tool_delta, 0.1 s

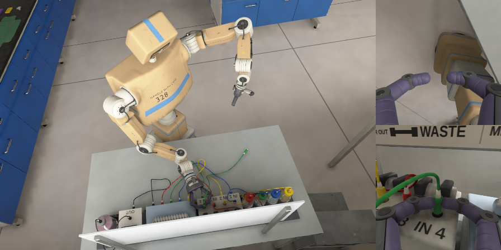R -24 1182 301, 41 3 -91, -91 0 -41, 6, tips 0 -12 129, 0 11 130. L 192 1141 926, -12 99 6, -44 0 -90, 21, tips 0 19 130, 0 -19 131. Base. Camera 1312, -7 83 56, 100 9 0

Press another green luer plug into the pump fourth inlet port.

R487500499500499500494t500517489i500471473 L500500500500500500501t500500500i500500500 B500500500
